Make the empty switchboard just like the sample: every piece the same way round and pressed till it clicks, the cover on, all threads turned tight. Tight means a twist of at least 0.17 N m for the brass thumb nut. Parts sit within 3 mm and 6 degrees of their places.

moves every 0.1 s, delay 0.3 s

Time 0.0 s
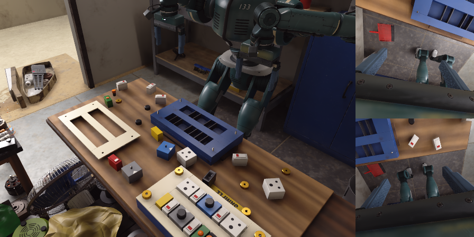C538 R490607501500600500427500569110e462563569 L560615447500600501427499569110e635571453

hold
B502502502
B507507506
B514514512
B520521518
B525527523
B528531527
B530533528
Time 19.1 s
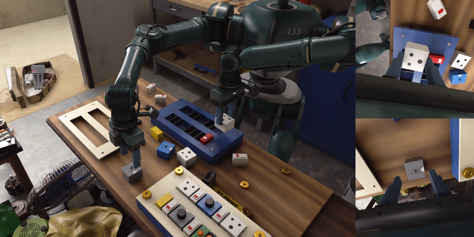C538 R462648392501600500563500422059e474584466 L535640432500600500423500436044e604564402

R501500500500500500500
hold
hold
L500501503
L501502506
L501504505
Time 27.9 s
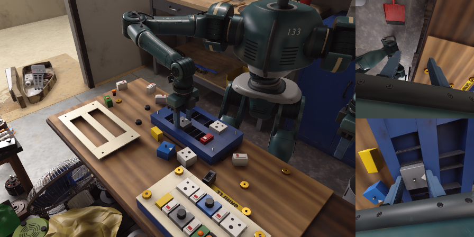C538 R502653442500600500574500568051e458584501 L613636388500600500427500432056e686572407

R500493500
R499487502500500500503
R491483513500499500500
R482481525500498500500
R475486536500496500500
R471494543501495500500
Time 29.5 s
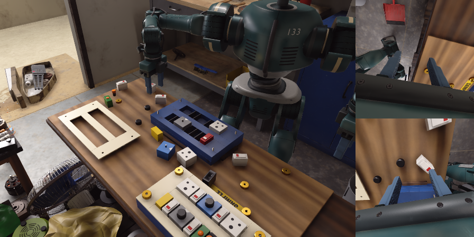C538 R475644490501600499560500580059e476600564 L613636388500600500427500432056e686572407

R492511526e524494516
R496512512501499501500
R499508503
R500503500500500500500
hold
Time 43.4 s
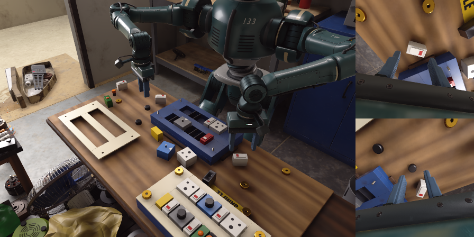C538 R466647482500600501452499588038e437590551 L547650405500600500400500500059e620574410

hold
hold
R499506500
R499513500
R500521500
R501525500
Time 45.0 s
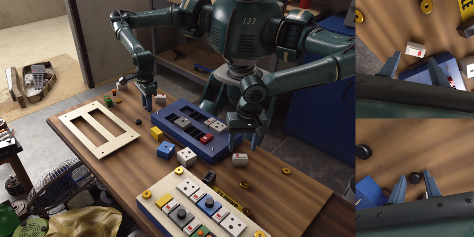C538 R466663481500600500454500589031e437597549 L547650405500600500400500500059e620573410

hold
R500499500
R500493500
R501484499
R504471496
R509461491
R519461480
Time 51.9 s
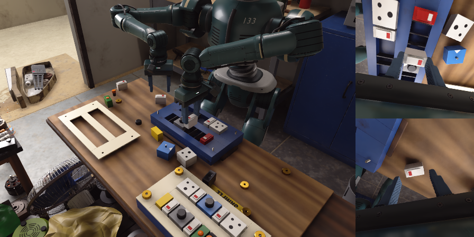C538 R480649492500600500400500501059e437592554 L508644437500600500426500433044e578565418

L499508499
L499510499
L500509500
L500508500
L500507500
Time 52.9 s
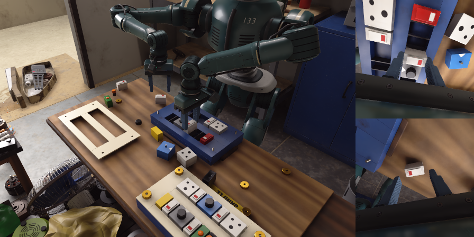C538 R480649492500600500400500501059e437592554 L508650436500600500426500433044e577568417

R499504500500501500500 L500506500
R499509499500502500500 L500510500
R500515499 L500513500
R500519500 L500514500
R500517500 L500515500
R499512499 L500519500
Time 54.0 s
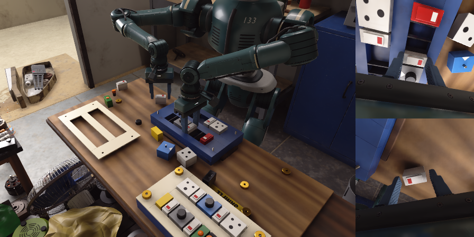C538 R480658493500600500400500503059e437596553 L508654436500600500426500432044e576571417

L500498500
hold
hold
R500500500500500500460 L500498500500500500512
R500500500500500500460
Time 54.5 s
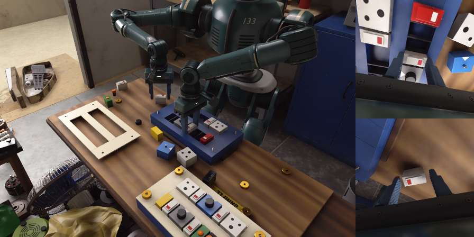C538 R479658492500600500400500503059e437596553 L508654436500600500426500432044e576570417

R500500500500500500460
R500500500500500500460
R500501500500500500490 L500501500
R500501500500500500490
R500499500500500500490 L500500500
R500494500 L500494500
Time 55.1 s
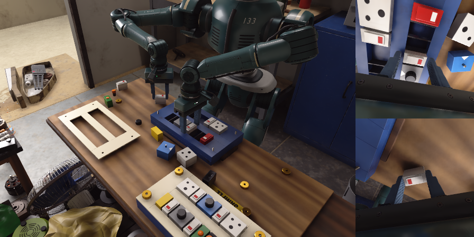C538 R479658492500600500400500503044e437596553 L508653436500600500426500432056e576569417

R500487500500502500500 L503486499
R501480499500509500500 L515480497
R501476497500518500500 L530478493
R504473492500529499500e500487490 L543483489
R506472487500538499500 L551489487
R508475480501541500500 L554493487
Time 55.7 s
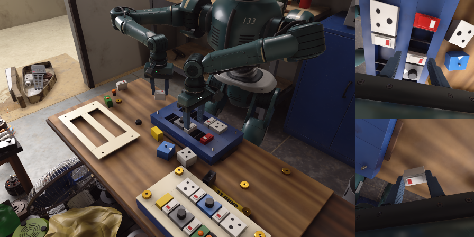C538 R480652492500600500401500513044e437594553 L513646435500600500426500432056e580566417

R510482475501541500500 L554495487e557498499
R512489470500542500500 L554495486e558501503
R513494469499542500500 L554495487e559507506
R513497468499542500500 L555495487501500499500e561510511
R513500467500542500500 L555495486e560514516
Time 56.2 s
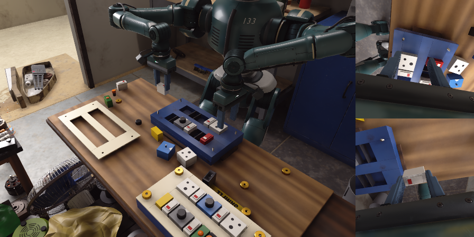C538 R483639482500600501434500575044e438588542 L541641426499600499426499432056e609563413

R513501468500541500500 L553495487e560525519
R513501468499541500500 L552495487e556534522
R512502469499542500500 L550496487e550530526
R511504471499541500500 L545496488
R510507476499538500500 L532497492
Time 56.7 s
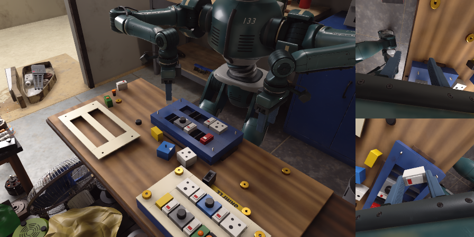C538 R490638463500600501508499600044e443586523 L570638418499600500426499433056e643571419

R508509482499532499500 L519498494
R504510489500521499500 L509499497
R501509496500510500500 L503500499500500500500
R500506499
R500502500500501500500
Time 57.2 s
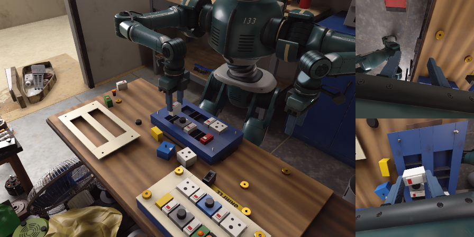C538 R495641450500600500570500572044e450587510 L588636413500600500426500432056e662584430

hold
hold
R500504501
R500508501e500500500
R500510501
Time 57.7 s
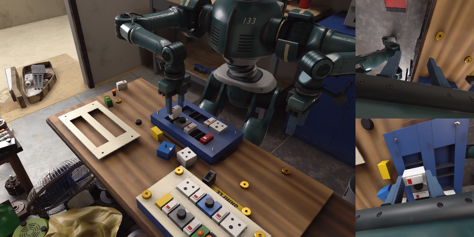C538 R495643449500600500574500567044e450588509 L589636413500600500426500433056e662584431

R500508500
R500508500 L500500500
R500506500
R500506500
R500505500
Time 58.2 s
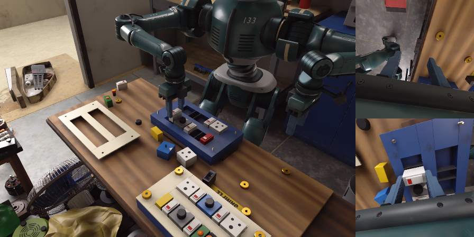C538 R495648450500600500574500568044e450589509 L589636413500600500426500433056e662584431

R500503500
hold
hold
R500506501
R500510501
R500512500
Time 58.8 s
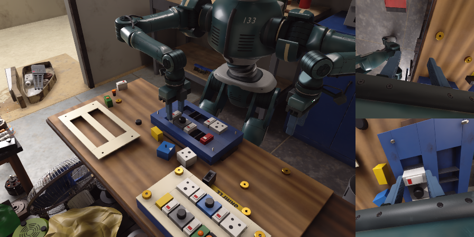C538 R495650450500600500574500568044e450590509 L589636413500600500426500433056e662584431

R500512501
R500514501
R500517501
R500515501
R500514501
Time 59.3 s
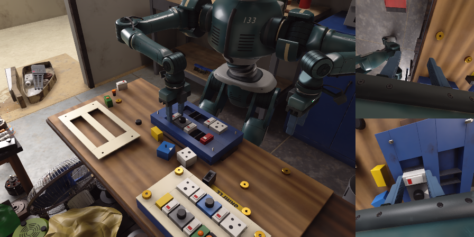C538 R495652450500600500574501568044e450592509 L589636413500600499426499433056e662584431

R500507501
R500500501
R500499501
hold
hold
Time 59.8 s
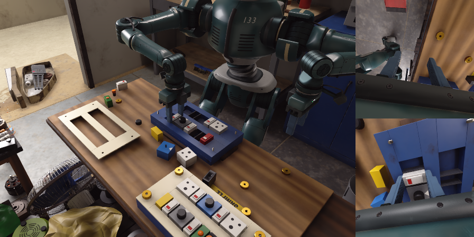C538 R495653450500600500574500568044e450592509 L589636413500600500426499433056e662584431

hold
R500499501500500500512 L500500500
hold
hold
hold
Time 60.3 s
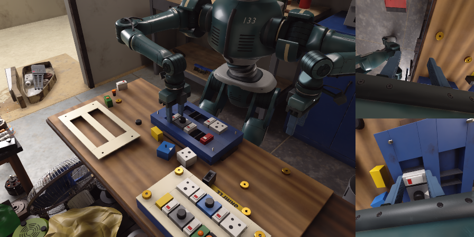C538 R495653450500600500574500568044e450592509 L589636412500600500426500432056e662584431

R500498499
R500493499
R500488499500501500500
R498484492500507500500
R497483483500514500500
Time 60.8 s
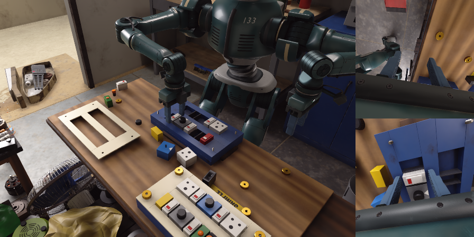C538 R495652450500600500574500568056e450592509 L589636412500600500426500433056e662584431

R495487473500524500500
R493492466500533500500
R493496462499538500500
R493499461499539500500
R492501461500539500500
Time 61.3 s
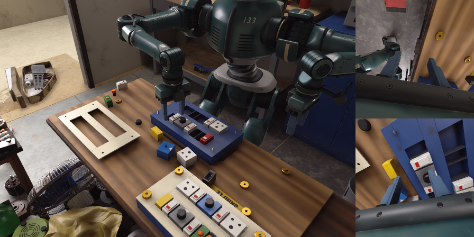C538 R493645441500600500590500544056e453588505 L589636413500600500426500433056e662584431

R493504463500538500500
R494507469499535500500
R495509476499528501500
R497510485499518501500
R499510494499508500500
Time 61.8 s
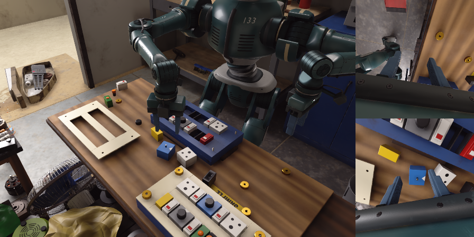C538 R488645420500600501596500472056e465589492 L589636412500600500426500433056e662584431

R499507499
hold
hold
hold
R500504499
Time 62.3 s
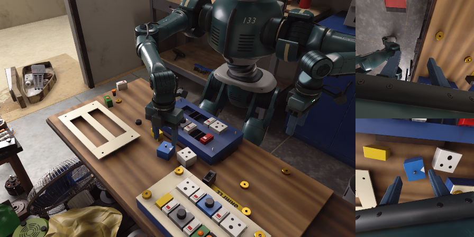C538 R487649415500600500587500451056e471591488 L589636413500600500426500433056e662584431

R500509499
R500515500
R500519500
R501517500
R501511500
R500506500
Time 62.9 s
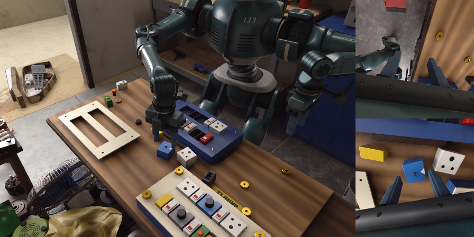C538 R487653415500600500587500451056e471593488 L589636412500600500426500433056e662584431

hold
hold
hold
R500499500500500500460
R500499500500500500460
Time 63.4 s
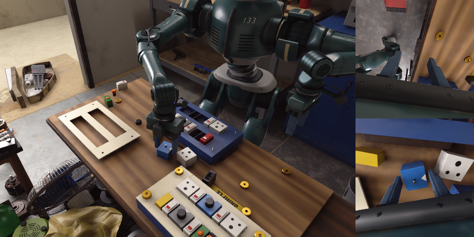C538 R487659415500600500587500451056e472596488 L589636412500600500426500433056e662584431

R500500500500500500460
R499500500500500500490
R499500500500500500490
R500500500500500500490
R500497500
R500490500
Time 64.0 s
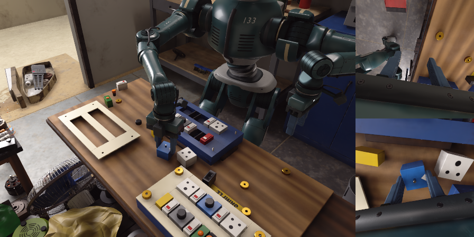C538 R487658415500600500587500451044e472596488 L589636412500600500426500433056e662584431

R502479502500496500500
R505466505500490500500
R512460513501480500500
R521465525501470500500
R529475534500464500500
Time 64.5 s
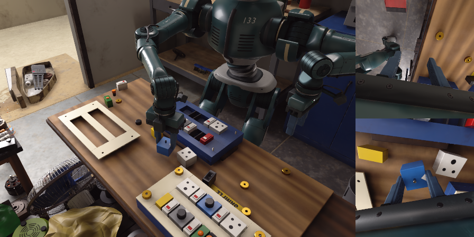C538 R487652415500600500590500455044e471594488 L589636412500600500426500433056e662584431

R534488540500463500500
R537497543501462500500
R537501543501462500500
R535504540501465500500
R533508537501468500500
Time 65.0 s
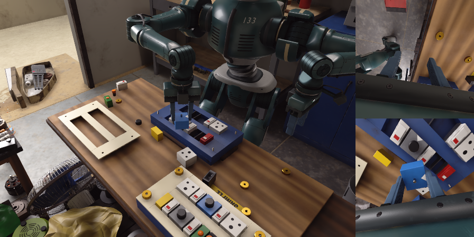C538 R502638431499600499599501515044e463585494 L589636413500600500426500433056e662584431

R525511528501476499500
R513513515501487499500
R505511505501495500500
Re500499500
hold
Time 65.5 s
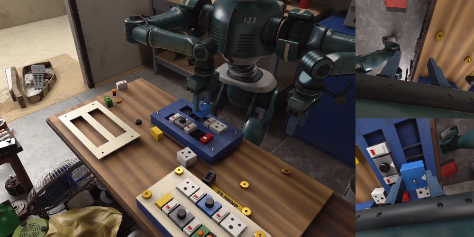C538 R519641450500600500575500566044e461587496 L589636413500600500426500433056e662584431

hold
hold
R500505500
R500509500
R500510499
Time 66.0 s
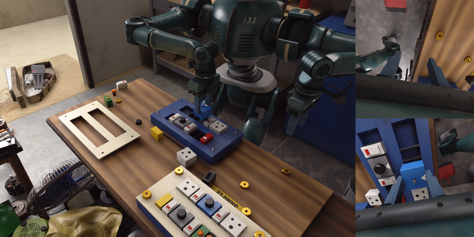C538 R520643450500600500574500568044e461588496 L589636413500600500426500433056e662584431

R500508499
R500507500
R500507501
R500506500
R500506500
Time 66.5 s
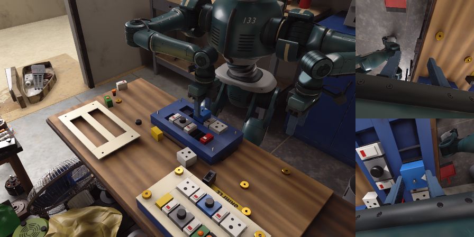C538 R520648450500600500574500568044e461590496 L589636412500600500426500433056e662584431

hold
hold
R500506500
R500510500
R499513500
R499513500
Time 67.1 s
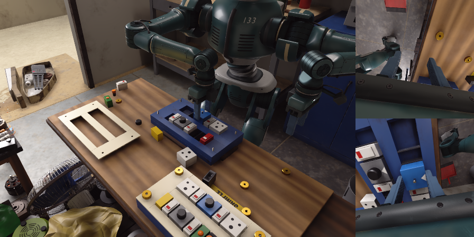C538 R520650450499600500574500568044e461591496 L589636413500600500426500433056e662584431

R499516500500500500500
R499519500
R499517500
R500514500500500500500
R500507500
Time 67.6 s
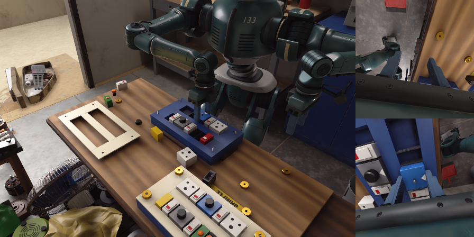C538 R520653450500600500574501568044e461593496 L589636413500600499426499433056e662584431

R500501500
R500499500
hold
hold
hold
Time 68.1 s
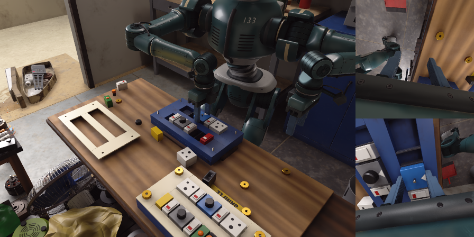C538 R520653450500600500574500568044e461593496 L589636413500600500426500433056e662584431

R500499500500500500512
hold
hold
hold
R500499500
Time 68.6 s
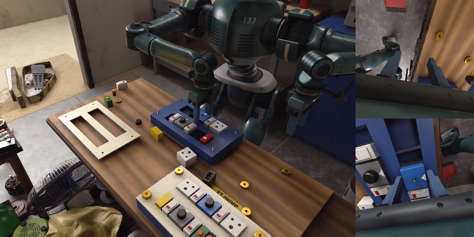C538 R520653450500600500574500568054e461593496 L589636412500600500426500433056e662584431

R499493500
R496486501500499500482
R481481502500495500500
R464480503500490500500
R451487504500484500500
R444495504500479500500
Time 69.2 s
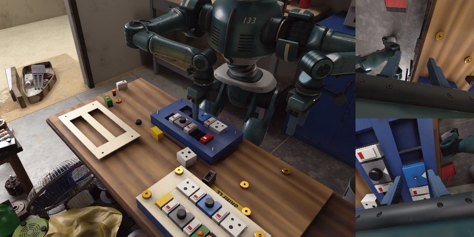C538 R518649450500600500572500569049e461591496 L589636412500600500426500433056e662584431

R440499504500477501500
R440500505500477501500
R441501505500477501500
R441502505501477501500
R446508505501478500500
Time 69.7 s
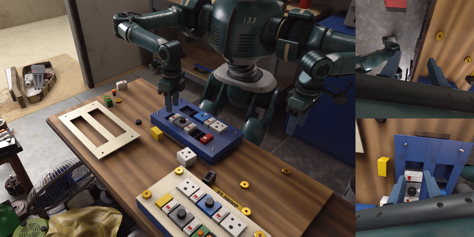C538 R489644454500600499544500590038e448589513 L589636413500600500426500433056e662584431

R454513504500481500500
R471516502500488501500
R488515501500494501500
R497509500
hold
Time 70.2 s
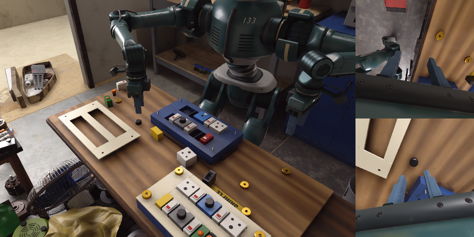C538 R461648457501600500507500600038e441591528 L589636413500600500426500433056e662584431

hold
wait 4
R501500499
hold
R500500500
hold
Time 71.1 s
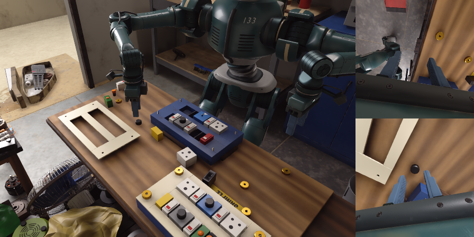C538 R459651457500600500504500600038e440593529 L589636413500600500426500433056e662584431

R500501500
R500506501
R500512501e500502500
R500520501e500506501
R500525500e501508498
R500523500e501510499
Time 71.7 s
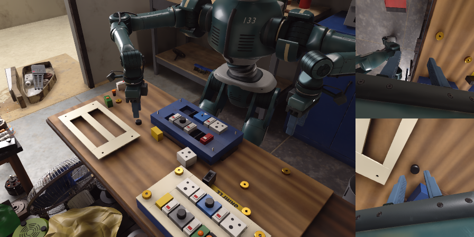C538 R459653457500600500504500600038e440593529 L589636412500600500426500433056e662584431

R500515500e501508499
R500506500e500503501
hold
R500500500
hold
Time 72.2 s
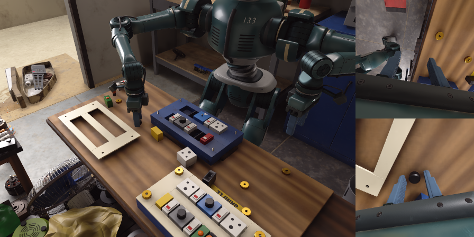C538 R459663458500600500504500600038e441597529 L589636412500600500426500433056e662584431

R500500500500500500462
hold
hold
hold
hold
hold
